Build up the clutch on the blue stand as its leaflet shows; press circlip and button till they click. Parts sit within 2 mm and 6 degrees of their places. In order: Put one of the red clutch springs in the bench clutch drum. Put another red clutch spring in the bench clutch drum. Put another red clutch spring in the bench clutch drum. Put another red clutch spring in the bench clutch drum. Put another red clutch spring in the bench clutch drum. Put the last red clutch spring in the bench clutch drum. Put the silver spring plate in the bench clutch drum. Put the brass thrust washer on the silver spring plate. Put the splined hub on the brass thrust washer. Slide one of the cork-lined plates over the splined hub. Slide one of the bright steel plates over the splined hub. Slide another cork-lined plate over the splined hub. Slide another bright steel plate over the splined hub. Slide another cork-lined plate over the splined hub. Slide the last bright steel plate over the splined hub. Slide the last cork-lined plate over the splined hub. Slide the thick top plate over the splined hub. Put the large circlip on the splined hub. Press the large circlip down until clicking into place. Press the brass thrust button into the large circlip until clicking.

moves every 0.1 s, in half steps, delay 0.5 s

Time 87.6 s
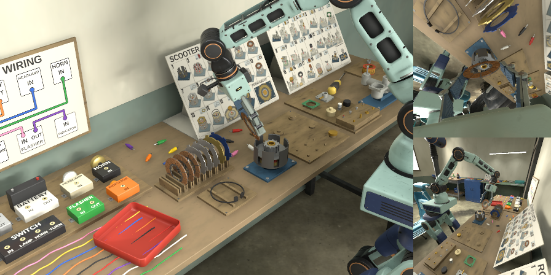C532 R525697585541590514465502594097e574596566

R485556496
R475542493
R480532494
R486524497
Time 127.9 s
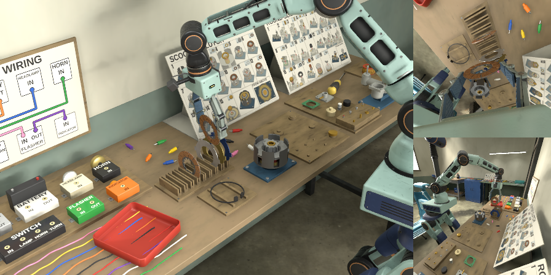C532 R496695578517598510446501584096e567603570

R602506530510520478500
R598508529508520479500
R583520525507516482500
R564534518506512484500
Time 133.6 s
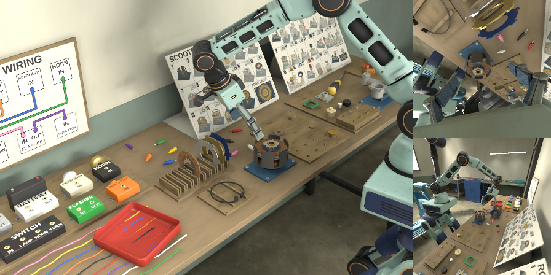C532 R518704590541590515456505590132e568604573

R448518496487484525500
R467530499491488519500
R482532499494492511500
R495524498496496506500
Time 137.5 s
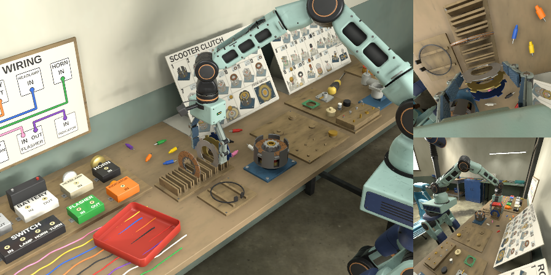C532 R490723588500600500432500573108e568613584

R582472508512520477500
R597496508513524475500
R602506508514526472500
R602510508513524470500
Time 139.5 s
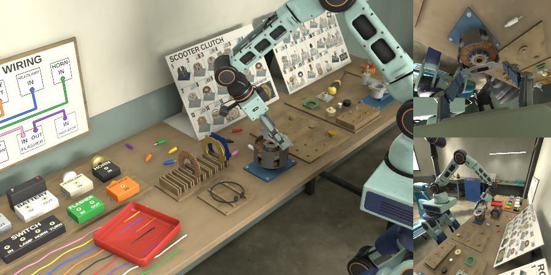C532 R542713592555583513477500597109e572602575

R498498501
hold
hold
hold
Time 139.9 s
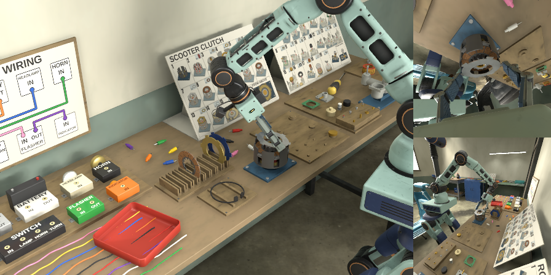C532 R539714591554583513477500597109e571603576

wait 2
R499502498502500495500
R499504498504500489500
R497504499504500485500
R498504501504502485500
R498506501504502485500
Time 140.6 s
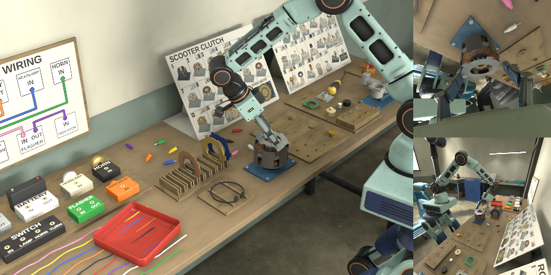C532 R538713591554583513476500597108e571604576

R498508501505500487500
R497516499502500490500
R500526500
R500528500
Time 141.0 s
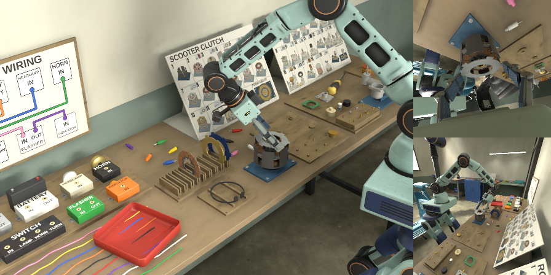C532 R538714591561578515477500597108e566607575

R500522500
R500512500
hold
hold
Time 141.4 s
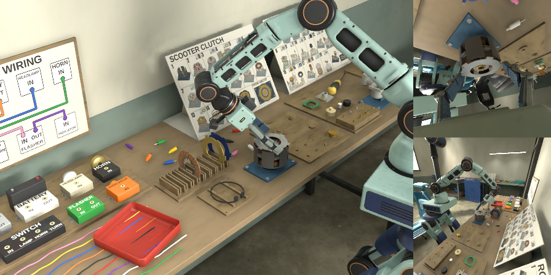C532 R538716591568572516478500597108e560613575

R500500500502500499510
R500498500
hold
hold
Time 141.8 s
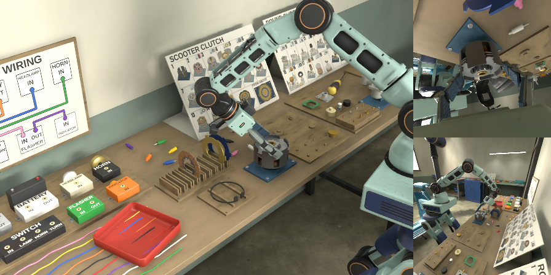C532 R538720591568572516477500597109e559616575

R500498500
hold
hold
hold
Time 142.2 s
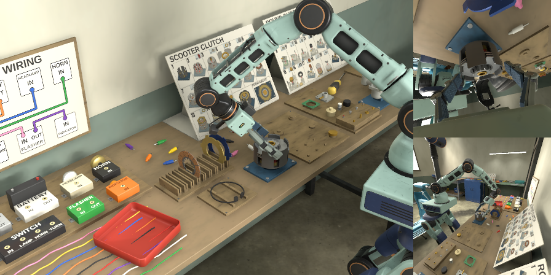C532 R537720591568571516477499597119e559616575

R500480500499498503500
R497458499498496505500
R485436496493494509500
R465428494491490515500
R438448488489484520500
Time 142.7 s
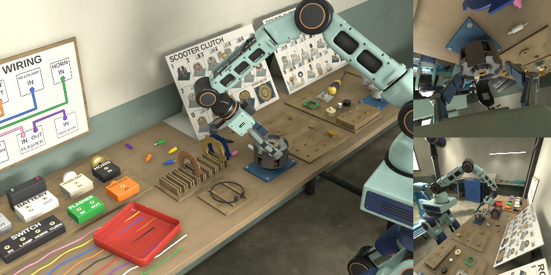C532 R538719591568572516477499597119e559616575

R419478479487480525500
R407496477485480526500e499504503
R407498477485480526500
R407500477484480529500
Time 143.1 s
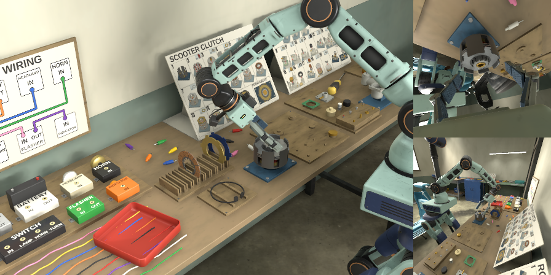C532 R536711590564575516475501597119e563610574

R406500475484480529500
R405498476484480529500
R405500476484480529500
R407500477485482531500
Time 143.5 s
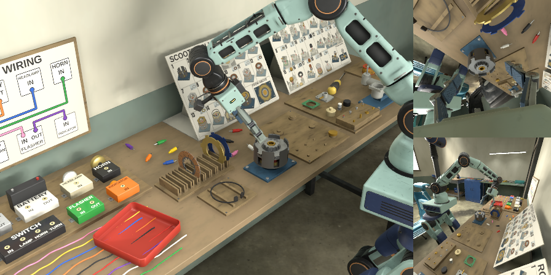C532 R520704586548586516461504592119e565606572

R412504477487482530500
R430518485489484524500
R451532488489486520500
R474534496493492514500
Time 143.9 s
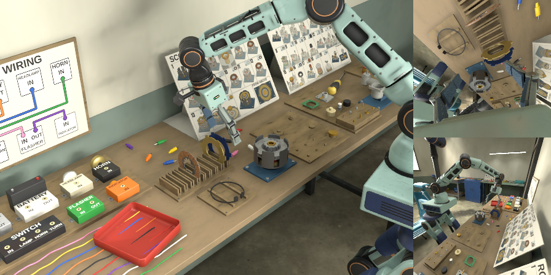C532 R499704581527596511446505584119e563609573

R492526497497496508500
R499516498
hold
hold
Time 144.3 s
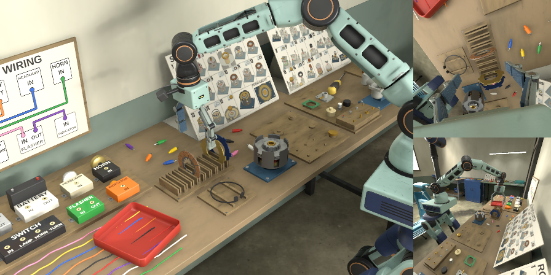C532 R481705576507600503435502576119e561613574

hold
hold
hold
hold
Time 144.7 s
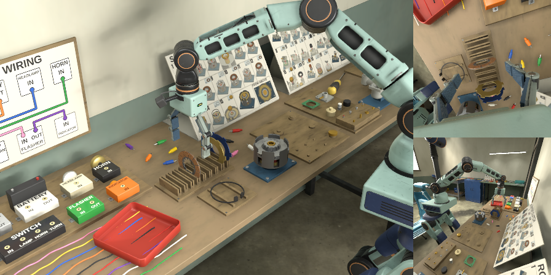C532 R477710575500600500431500573119e561614577

R500518500501500502492
R500540500503500503500
R502552499503500503500e493516509
R501552497
R500542500501500502500
R500528500
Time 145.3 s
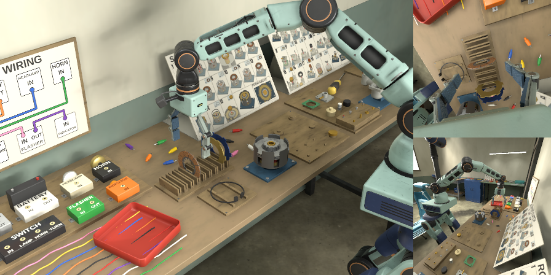C532 R478711576500600500431500573119e561614577

R502512499
R500504500
hold
R500500500500500500481
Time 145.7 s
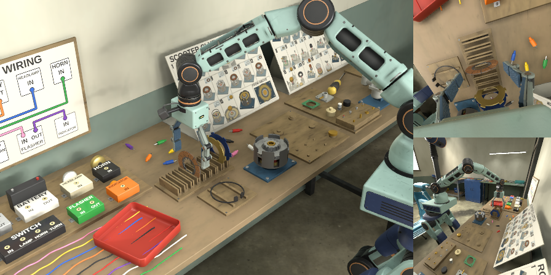C532 R478720576498600502432497573111e560617578

hold
hold
hold
hold
hold
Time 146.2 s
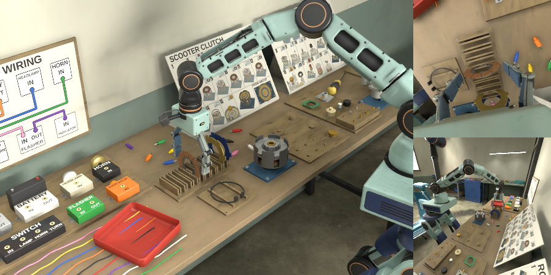C532 R478724575498600502431497573111e559619579

hold
hold
R500482500
R500458500
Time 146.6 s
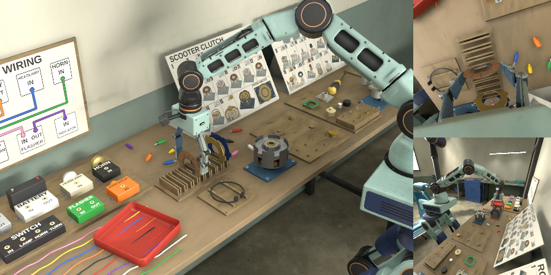C532 R478724576497600502431496573096e559619579

R501428502501502497500
R501406502502504495500
R507396501502504495500
R519402505503506492500
R552432514507514486500
R583468521508518479500
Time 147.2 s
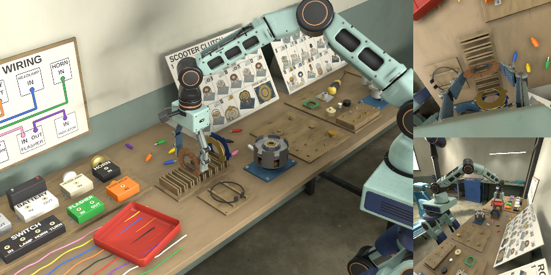C532 R478720575498600502431497573096e560617578

R601490526509520476500
R606502528511522476500e530474500
R606508528511522476500
R606508528511522476500
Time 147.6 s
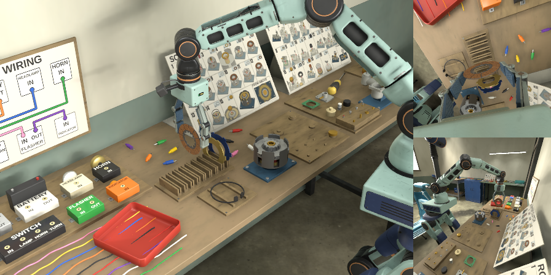C532 R480699576501600504434498575096e564609574

R605506526511522476500
R605508526511522476500
R608508527510522474500
R606508528509520474500
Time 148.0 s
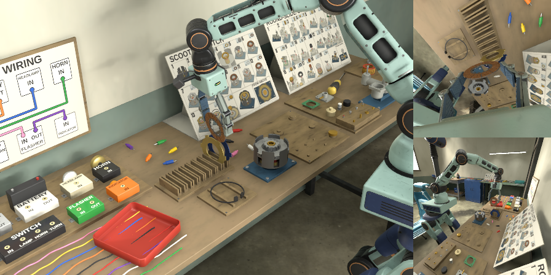C532 R500695581518598510446501584096e571601573

R595518524510520478500
R579530520509516481500
R542546510506510489500
R505556502e477528523
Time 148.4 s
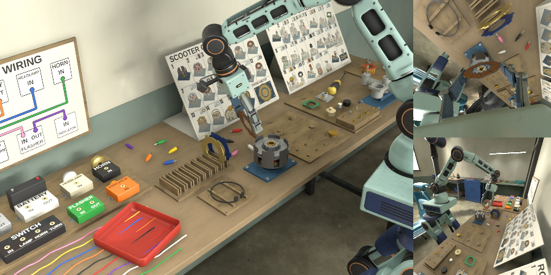C532 R523696587536592514461502592096e577596571

R485550496499500498500
R478540494
R480532494
R487522495
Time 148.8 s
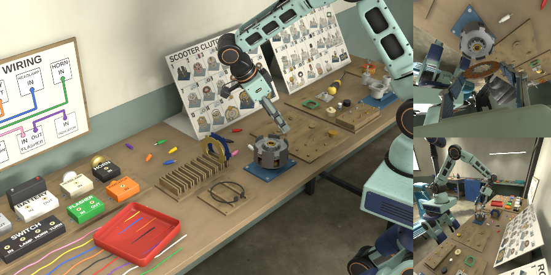C532 R544700592552584513475500597096e580595572

R488506497
R486494497
R488492497
R492494497
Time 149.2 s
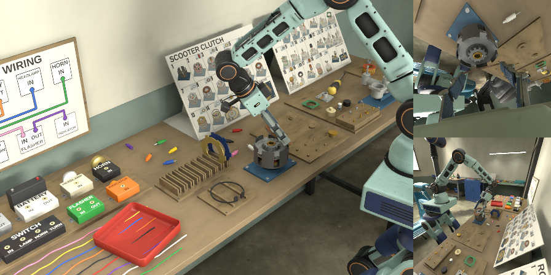C532 R542711592555582513477500597097e574601576

R496496500
hold
hold
hold
